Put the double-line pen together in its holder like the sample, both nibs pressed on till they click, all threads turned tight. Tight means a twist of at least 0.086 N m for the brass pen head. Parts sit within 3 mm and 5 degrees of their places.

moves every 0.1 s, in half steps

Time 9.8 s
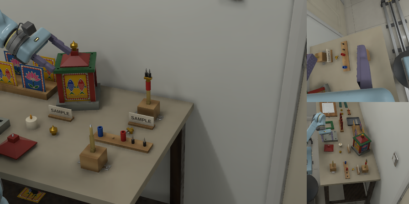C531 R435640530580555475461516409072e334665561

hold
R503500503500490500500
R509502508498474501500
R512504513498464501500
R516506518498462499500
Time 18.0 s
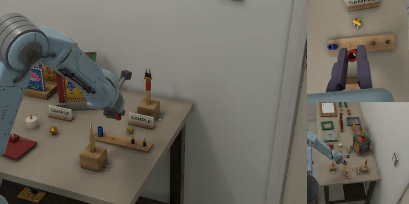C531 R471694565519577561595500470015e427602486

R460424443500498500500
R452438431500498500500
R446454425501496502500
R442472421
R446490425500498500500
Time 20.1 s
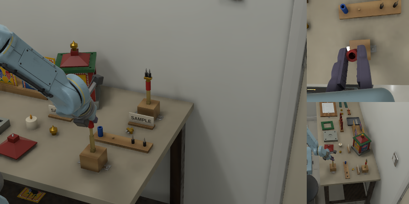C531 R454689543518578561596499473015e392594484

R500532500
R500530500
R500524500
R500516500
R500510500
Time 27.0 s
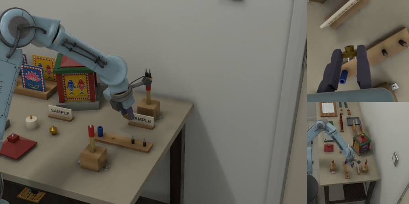C531 R477710581519596519571500430025e408616539

R491456486477480522500
R490458482477480522500
R488460481477482520500
R485460479477482520500
R482462476474480518500
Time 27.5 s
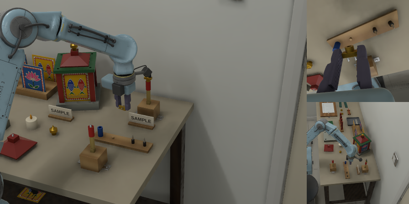C531 R474698576500600499583500445025e410616538

R483466472474480518500
R481468472474480516500
R480472470473480515500
R478474469473480515500
R477476467471480515500
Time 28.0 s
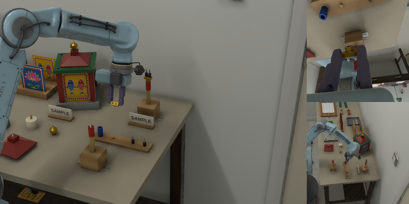C531 R469690567489596473592500462025e411616538

R475478466471480513500
R474480464472480511500
R474484462471480509500
R476486461469480509500
R474488462469480507500
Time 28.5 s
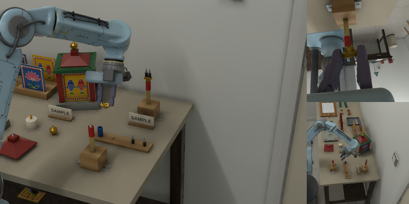C531 R463685557489584446598500480025e408615538

R476492461471480507500
R474494462470480505500
R476496463470480503500
R477498467470480503500
R480500470469480501500
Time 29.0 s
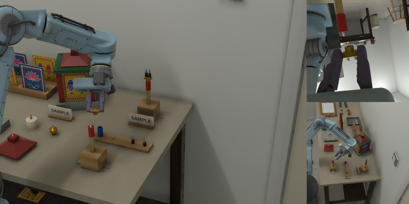C531 R457684547500565424600500499025e401614539

R484504476468478499500
R487506479470478499500
R491508486470480499500
R493506492472482498500e486516521
R497504497482488497500e493510512
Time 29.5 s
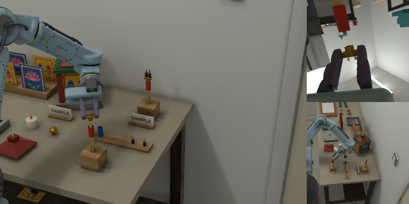C531 R454686543516543411598500518025e395617544

R499502498
R500500500500500500500
hold
R500502500
R498512501498500501500
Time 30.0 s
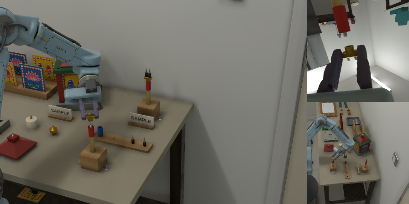C531 R454686542517542411598500519025e395618544

R498520499
R498520501499500502500
R500512500
R501508502500500500500
R500508500
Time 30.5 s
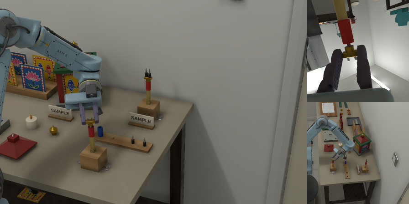C531 R454690542517541410598501519025e396620547

hold
hold
R500502500500500500510
R500502500500500500507
hold
